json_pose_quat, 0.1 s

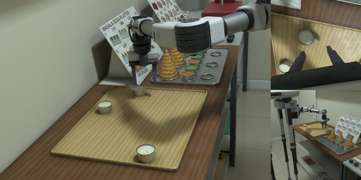R 701 22 83, 1 0 -100, -92 -38 -1, 66. Base. Camera 267 1252 631, 33 -85 -41, -94 -32 -10
{"arm": {"position": [0.701, 0.022, 0.083], "rotation": [0.002, -0.831, 0.557, -0.005], "gripper": 0.066}, "base": [0.000, 0.000, 0.000]}

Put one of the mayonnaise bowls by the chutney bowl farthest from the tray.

{"arm": {"position": [0.737, 0.067, 0.080], "rotation": [0.004, -0.831, 0.557, -0.005]}}
